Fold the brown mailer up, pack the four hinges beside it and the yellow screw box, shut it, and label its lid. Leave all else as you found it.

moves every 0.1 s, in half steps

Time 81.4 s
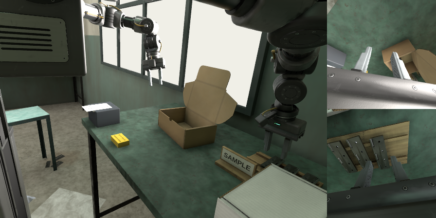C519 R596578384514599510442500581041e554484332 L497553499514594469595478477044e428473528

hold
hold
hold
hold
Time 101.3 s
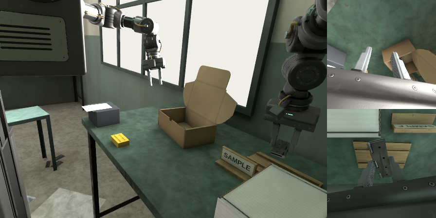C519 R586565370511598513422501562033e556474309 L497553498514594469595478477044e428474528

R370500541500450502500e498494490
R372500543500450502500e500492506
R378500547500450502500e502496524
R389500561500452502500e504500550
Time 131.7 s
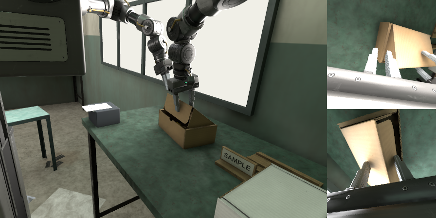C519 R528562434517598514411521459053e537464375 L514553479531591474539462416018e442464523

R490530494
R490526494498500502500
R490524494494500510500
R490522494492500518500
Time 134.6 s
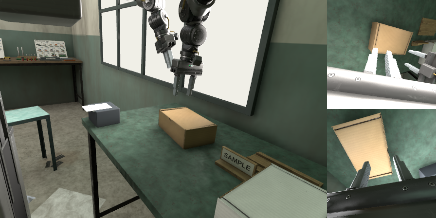C519 R524546432492600502410493458052e536449377 L514526479531591474539462416018e442438523

Le504486498
hold
hold
hold
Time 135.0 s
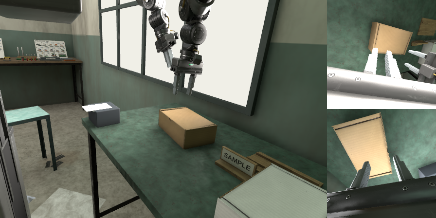C519 R524546432492600502410493458052e536447377 L514526479531591474539462416018e442436523

hold
R500498498500500500460 L498498498500500500522
R500498498500500500460
R500500500500500500460
R500500500500500500460
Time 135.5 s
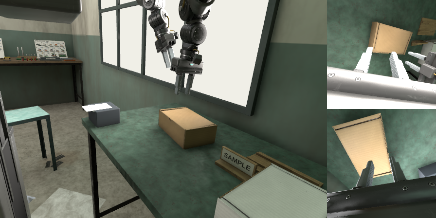C519 R524546432492600502410493458028e536447377 L514525479531591474539462416040e442436523

R500500500500500500472
hold
L498500498500498500500
L472516490492490496500
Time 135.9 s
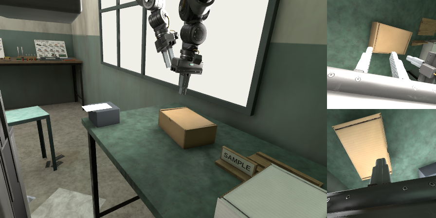C519 R524546432492600502410493458000e536447377 L514525479531591474539462416040e442436523

L438534481484480490500
L412548477478472488500
L406548475476470486500
L406548475474468486500
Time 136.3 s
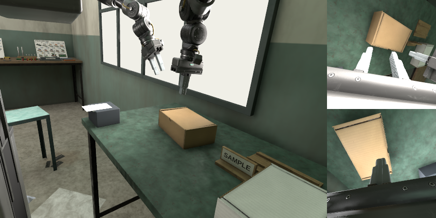C519 R524546432492600502410493458000e536447377 L502533475541586469548451427040e424447529

L410548473474470486500
L410548471476470488500e388554503
L410548471476470488500e398548495
L410544475476470486500
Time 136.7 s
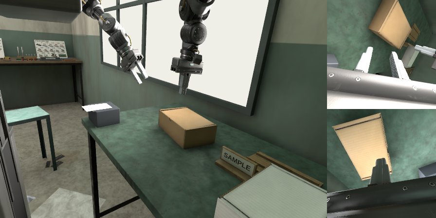C519 R524546432492600502410493458000e536447377 L481544468557574465557434451040e402459530

L408544477476470486500
L406536477476470486500
L406528475476472486500
L402520473478472488500
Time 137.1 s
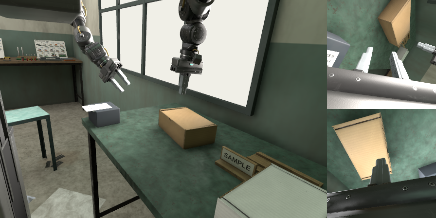C519 R524546432492600502410493458000e536447377 L464551464569564467558424473040e385467526

L400514473478472488500
L398510475480472488500
L396508475480472486500
L398508473480472486500e446554461
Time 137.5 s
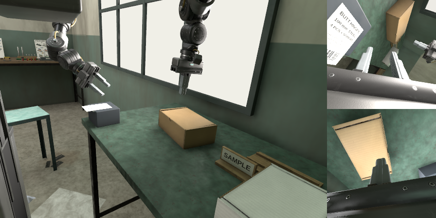C519 R524546432492600502410493458000e536447377 L444554459579554472555417496040e375475521

L396508473478472488500e438554453
L398510473478472488500e435554447
L404512473478474488500e437554441
L424526479482478490500e443548441
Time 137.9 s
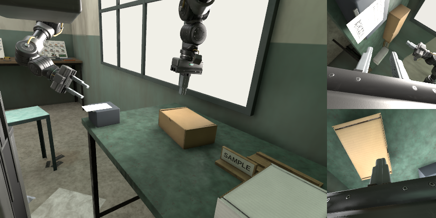C519 R524546432492600502410493458000e536447377 L420556453589542482545413521040e363486510

L446544489488484494500e451542444
L476564498e468540452
L496578504498496500500e478538458
L506558506e490526472
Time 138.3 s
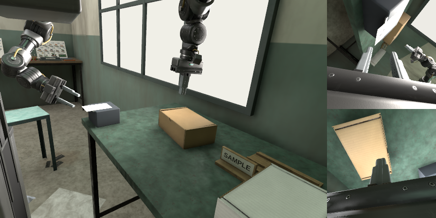C519 R524546432492600502410493458000e536447377 L413565452592538486540413529040e355494500

L504528502
L500506500
hold
hold
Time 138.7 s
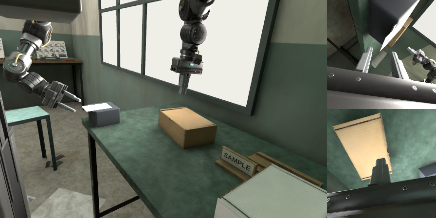C519 R524546432492600502410493458000e536447377 L414571452591538487540413529040e355496499

L516500512
L530500526
L536498530
L532498524
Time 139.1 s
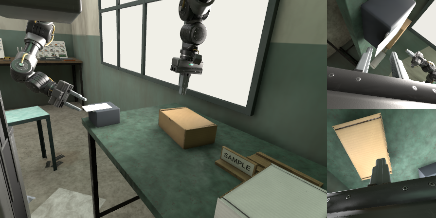C519 R524546432492600502410493458000e536447377 L419571457591538487540413529040e357494501

L520500514
hold
hold
hold
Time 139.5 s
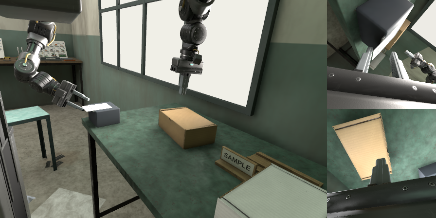C519 R524546432492600502410493458000e536447377 L421571458591538487540413529040e358494502

hold
L500500500500500500460
hold
hold
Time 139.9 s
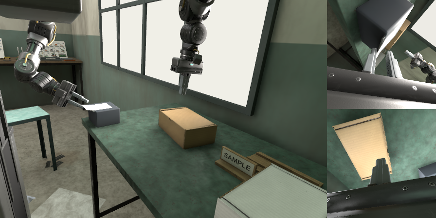C519 R524546432492600502410493458000e536447377 L421571458591538487541413529015e358494502

hold
hold
hold
L500492498
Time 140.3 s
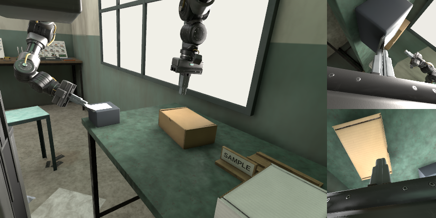C519 R524546432492600502410493458000e536447377 L421571458592538487540413529000e358494502

L500478498
L498460498
L494452494
L490442492
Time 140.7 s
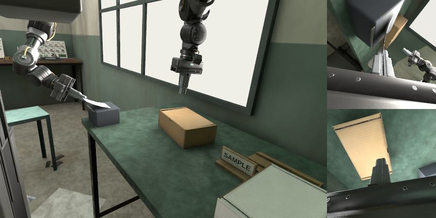C519 R524546432492600502410493458000e536447377 L421563457591539487541414529000e357489505

L488436488
L492436488
L506442486500502500500
L536458486500504500500
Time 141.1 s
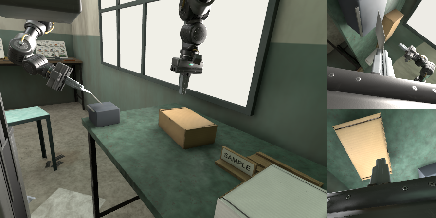C519 R524546432492600502410493458000e536447377 L420551455591539486541414529000e355482508

L574476485500506498500
R508504504504490498500 L602490487500506498500
R522510514510470496500 L614494487500508500500
R532516520514452494500 L614496487500508500500e548528514
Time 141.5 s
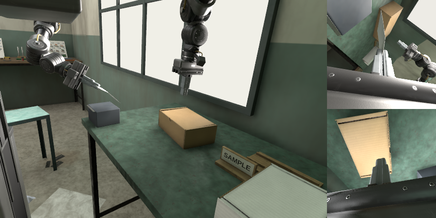C519 R526547434493600505416497446000e536447377 L441548452591538482542413527000e361484511

R534516522516446492500 L614496487500508500500
R532516522516446492500 L612496487500506500500
R534516522516446490500 L612496487500506500500
R532516522516446492500 L612498487500508500500
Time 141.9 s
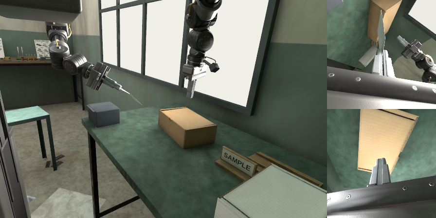C519 R533551438495599514443509418000e537448376 L464548450590538478543413525000e372491512

R532516522516446492500 L612500487
R532518522516446492500e504518490 L612502487500506502500
R532518522518446492500e508528488 L612504487500506502500
R532516522518448492500e508532488 L612506489
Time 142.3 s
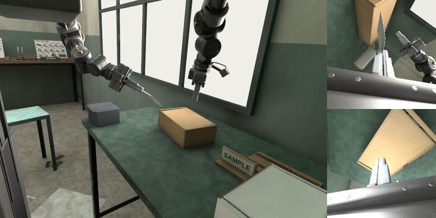C519 R540554443493597523478521405000e537451375 L487548447589538474544413523000e387499512

R532516522516448492500e502532492 L610506487500504500500e592526495
R530516520516446490500e500532498 L612506487500506500500
R530516522516446490500e494530500 L612506489
R530516522516446492500e488532502 L612508487500504502500
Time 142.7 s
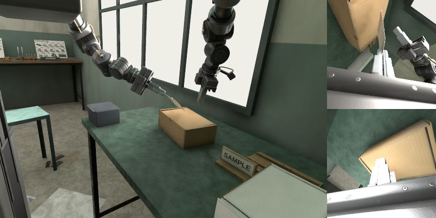C519 R546557447489595530516532406000e537457374 L510550445588538472545413522000e406504510

R530516522516446492500e482536508 L612506487500504500500
R524512516514458494500e486530510 L588504489500504500500
R510506508508476496500e492518506 L546502494
R502500502e498504500
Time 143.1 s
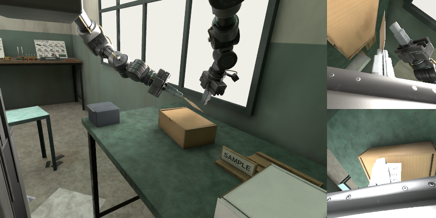C519 R550560450484593534539538416000e534463376 L525551443587538470545413521000e420505507

hold
hold
hold
hold
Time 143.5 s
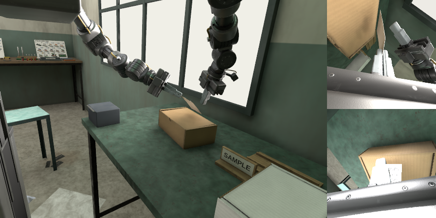C519 R549560450484593534539537416000e534463376 L524551443587538470545413521000e420505507

R502502498
R502502500 L500500500
hold
L500500500
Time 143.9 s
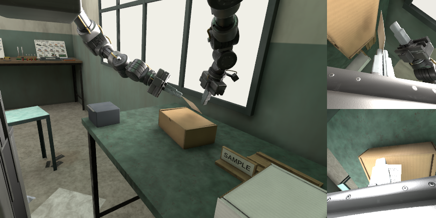C519 R550560450484593534539537416000e534464377 L525551443587538470545413521000e420505507

hold
hold
R488502496 L496526496
R476504492500498500500 L492552494500498500500
R466510488 L486566492
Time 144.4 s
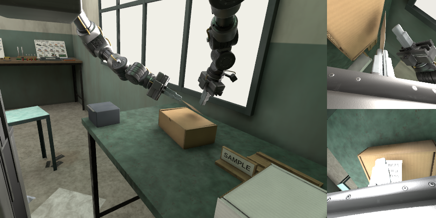C519 R548560450484593534539537416000e535463375 L524556443587538470545413521000e420508505

R464516484 L484562492
R464528482 L482556492
R472538486 L482546492
R482544492 L488526494
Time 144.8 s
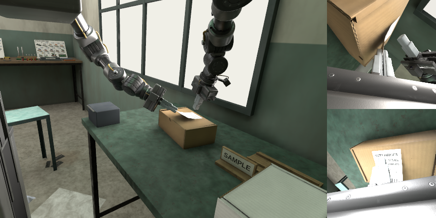C519 R541566446484593534540537416000e537466372 L521567441587538470545413521000e418513500

R494542498
R500536500 L498502498
R500526500
R500514498
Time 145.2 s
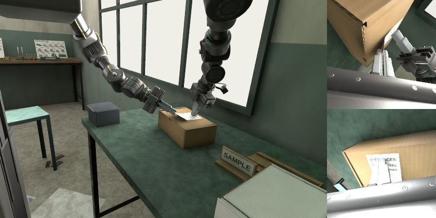C519 R540572446484593534540538416000e534471373 L520569441588538471545413521000e417514499

hold
hold
L498500500500500500513
hold
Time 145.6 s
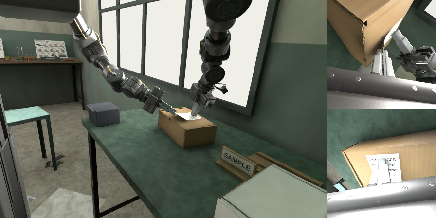C519 R540572446484593534540538416000e534471373 L520569441588538471545413521000e417514499

hold
hold
L498494500
L488484494
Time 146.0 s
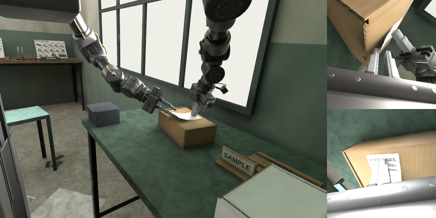C519 R540572446484593534540538416000e534471373 L519568441588538471545413521013e417514499

L474476488
L462474482
R500506498 L448466477e468492512
R500494498 L428452465
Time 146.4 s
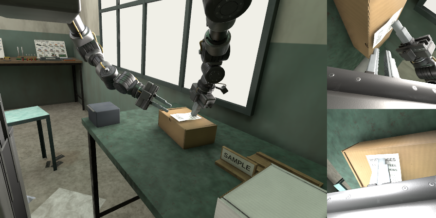C519 R540572446484593534540538416000e534471373 L512562437588538471545413521013e412513501

R484482492 L418438461
R458474478 L420432461
R448484475 L440446471
R462512480 L470472484
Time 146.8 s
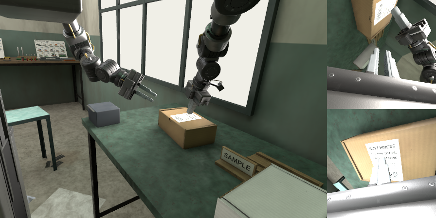C519 R534569443484593534540537416000e539467369 L496550430588539471545413521013e401513502

R484528492
R496530498
R502518502
R500512500 L500500498
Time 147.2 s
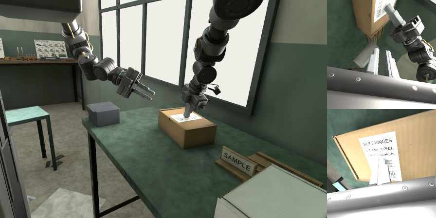C519 R531572442484593534539538416000e538470368 L496549429588538471545413521013e400513502

R500504500
R500492500
R486480494
R458472480
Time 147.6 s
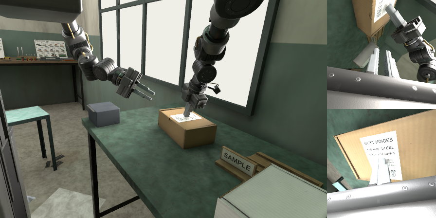C519 R531571442484593534540537416000e539469368 L496550429588538471545413521013e400513502

R446486475
R460512480
R484530492
R496530500
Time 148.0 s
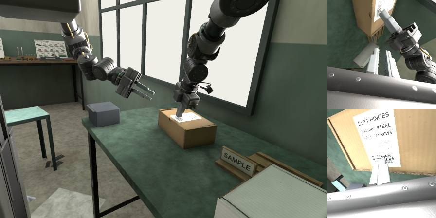C519 R523572438484593534540537416000e540469365 L495549429588538471545413521013e400513502

R500520502
R500512500
R500502500
R500484500
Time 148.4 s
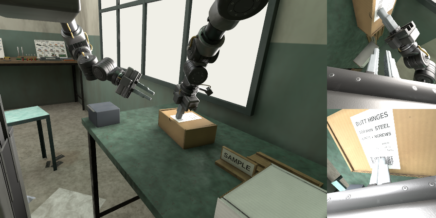C519 R523573438484593534540538416000e540470365 L495549429588538471545413521013e400513502

R500476500
R500480500
R498492498
hold
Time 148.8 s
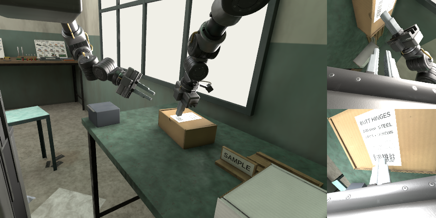C519 R523569438484593534540537416000e541468364 L496549429588538471545413521013e400513502

hold
hold
hold
hold
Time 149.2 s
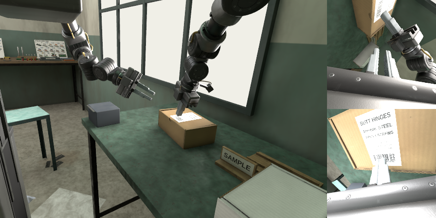C519 R523569438484593534540537416000e541468364 L496549429588538471545413521013e400513502

R498498500
hold
hold
hold
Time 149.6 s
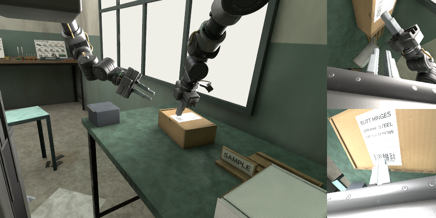C519 R523569438484593534540537416000e541468365 L496549429588538471545413521013e400513502

R516474480502500498540 L486480530500500502527
R532448458502502494500 L471462560
R553444433504504492500 L463450578500500500500
R561458417504504490500 L465454572e461416560
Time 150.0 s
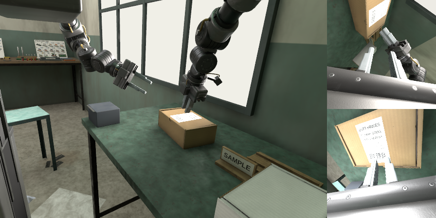C519 R528562431488593535540537416016e547461356 L491543439587539471546414521034e394503510

R569468409506506488500 L478468546
R571468409506506488500e533462402
R569470409506506490500e525464406
R565470415504504490500
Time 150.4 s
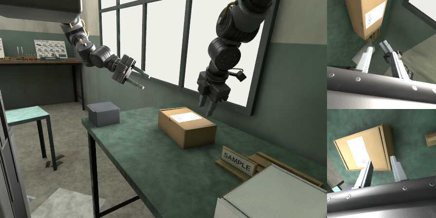C519 R545554410498592540539537416040e554454336 L488539445588539471545413521040e392496515

R539482446502502494500
hold
R498500500500500500500
L500502504
